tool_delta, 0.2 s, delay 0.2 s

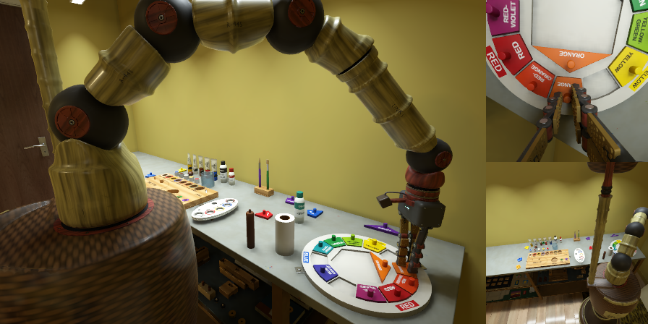R 409 408 521, -1 100 0, 11 0 99, 15. Base. Camera 446, -1 25 97, 100 3 0

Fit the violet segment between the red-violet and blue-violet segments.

R502504481500500499504 B500500500
